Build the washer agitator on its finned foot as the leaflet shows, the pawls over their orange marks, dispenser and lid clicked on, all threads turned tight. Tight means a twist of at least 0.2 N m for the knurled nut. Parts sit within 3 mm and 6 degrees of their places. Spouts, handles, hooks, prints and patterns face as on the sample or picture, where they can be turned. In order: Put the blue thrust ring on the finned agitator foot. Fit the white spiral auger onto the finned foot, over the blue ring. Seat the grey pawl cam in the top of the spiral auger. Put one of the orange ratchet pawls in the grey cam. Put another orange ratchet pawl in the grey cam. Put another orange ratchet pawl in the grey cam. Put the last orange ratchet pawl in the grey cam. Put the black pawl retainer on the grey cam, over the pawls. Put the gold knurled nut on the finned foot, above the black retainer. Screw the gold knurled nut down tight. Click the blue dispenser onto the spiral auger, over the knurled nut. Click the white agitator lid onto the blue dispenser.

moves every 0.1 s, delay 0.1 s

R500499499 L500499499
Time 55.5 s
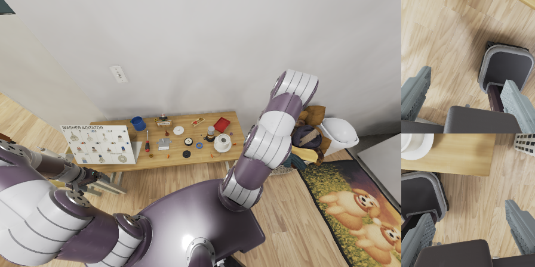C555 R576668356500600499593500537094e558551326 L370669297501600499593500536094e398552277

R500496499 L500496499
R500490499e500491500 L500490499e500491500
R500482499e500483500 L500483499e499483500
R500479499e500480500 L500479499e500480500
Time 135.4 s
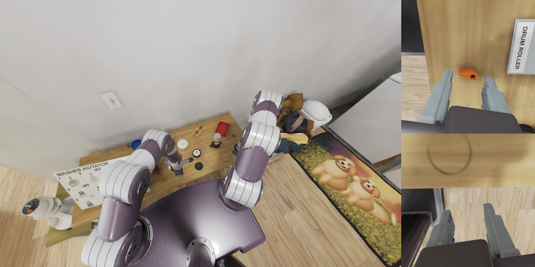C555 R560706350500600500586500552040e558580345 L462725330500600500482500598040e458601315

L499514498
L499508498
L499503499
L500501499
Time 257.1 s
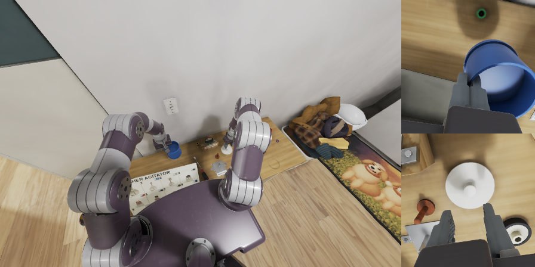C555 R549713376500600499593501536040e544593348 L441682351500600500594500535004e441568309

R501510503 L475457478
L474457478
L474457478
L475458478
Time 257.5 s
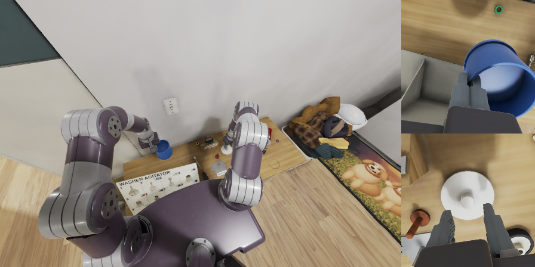C555 R550716377500600500593500536040e544596349 L430663342500600500594500535004e435553297

L476459479
L477462481
L482470485
L488479489500499500500
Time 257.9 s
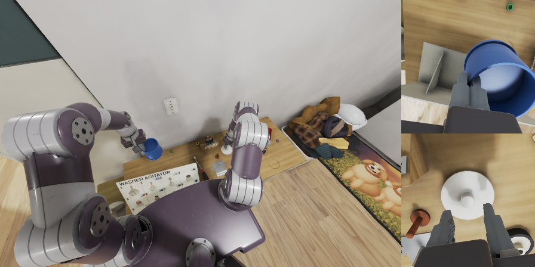C555 R550716377500600500593500536040e545596349 L421647335500600500594500535004e432543285

L493489494
hold
hold
hold
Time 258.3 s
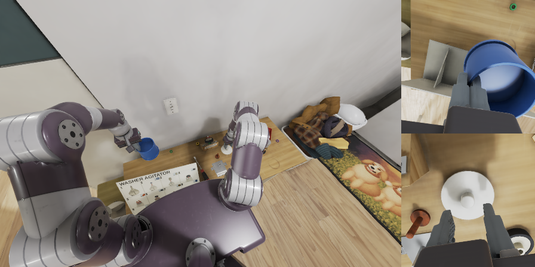C555 R550716377500600500593500536040e544596349 L419645334500600500593500536004e432541283

R499506500
R499514500
R499520499
R499522499
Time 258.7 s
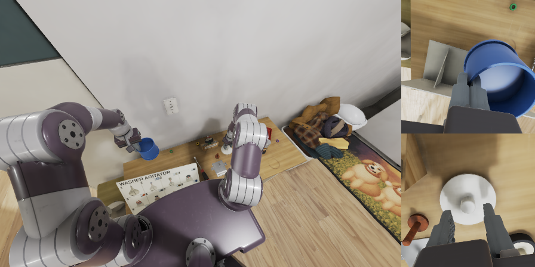C555 R550722378500600500593500536040e544601350 L419645334500600500593500536004e432541283

R499517499
R500510499
R500504499
hold
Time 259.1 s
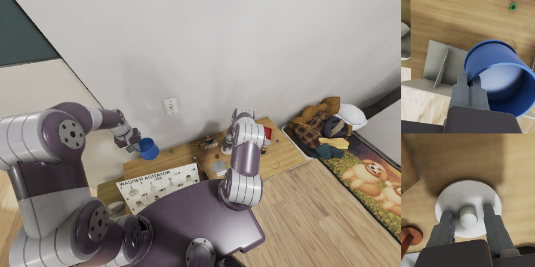C555 R550728378500600500593500536040e544607350 L419645334500600500593500536004e432541283

hold
R499499498500500500476
hold
R500499499
hold
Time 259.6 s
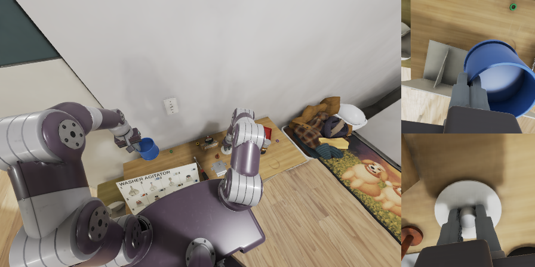C555 R550728378500600500593500536021e544607351 L419645334500600500593500536004e432541283

hold
R500499499500500500494
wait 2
R499492499
R498484498
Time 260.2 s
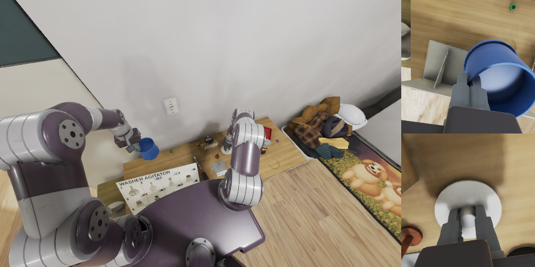C555 R550727378500600500593500536021e544606350 L419645334500600500593500536004e432541283

R496473497
R493463494
R488456490500499500500
R482454487499498500500
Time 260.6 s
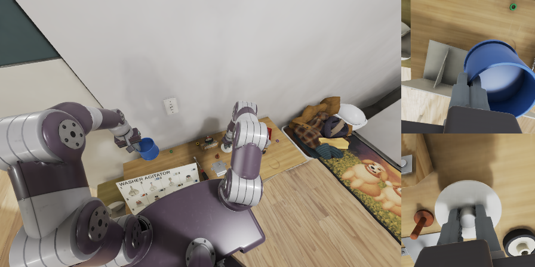C555 R546712375500600501593500536021e542590348 L419645334500600500593500536004e432541283

R475460481499497500500
R468466477499496500500
R463471476499496500500
R461473476499496501500
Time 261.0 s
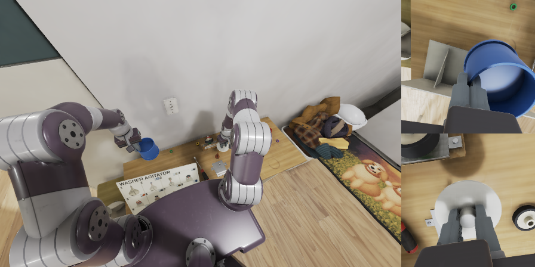C555 R533696367501600500591499541021e532574342 L419645334500600500593500536004e432541283

R460474477500496501500
R459474478500496501500
R458474480499496501500
R457474481499496501500
